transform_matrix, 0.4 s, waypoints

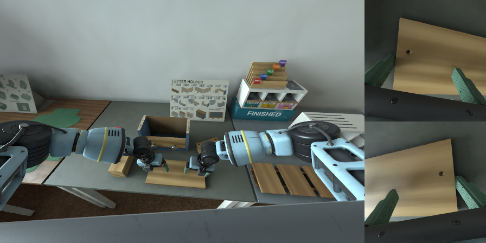R 383 -89 786, 3 19 -98, -13 -97 -19, 100. L 410 115 788, -3 -18 -98, -13 -97 18, 100. Base. Head -3 45. Camera 123 -4 1424, 71 -4 -70, -5 -100 0
right matrix: 0.992 -0.125 0.027 0.383 -0.128 -0.974 0.186 -0.089 0.003 -0.188 -0.982 0.786; gripper: 0.100
left matrix: 0.991 -0.129 -0.029 0.410 -0.132 -0.975 -0.180 0.115 -0.005 0.182 -0.983 0.788; gripper: 0.100
base: 0.000 0.000 0.000
head: -0.052 0.778

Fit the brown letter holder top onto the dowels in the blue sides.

right matrix: 0.991 -0.126 0.034 0.384 -0.130 -0.976 0.173 -0.078 0.011 -0.176 -0.984 0.786
left matrix: 0.990 -0.136 -0.031 0.409 -0.139 -0.972 -0.188 0.104 -0.005 0.190 -0.982 0.787
